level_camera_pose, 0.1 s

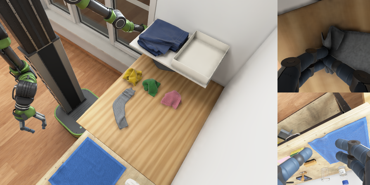R -485 914 319, 24 91 -34, 86 -4 51, 37, tips 0 -27 146, 12 27 146, -12 27 146. L 192 1222 1169, 8 100 5, 53 0 -85, 0, tips 0 7 145, 12 -2 147, -12 -4 146. Base. Camera 1241, 4 85 52, 100 -5 0
R379729330524591466586496551037t500500500i500500500m500500500 L548806542508600505553500415000t500500500i500500500m500500500 B500500500

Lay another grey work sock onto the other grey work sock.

L546806543508600505553500415001t500470480i500525485m500523487
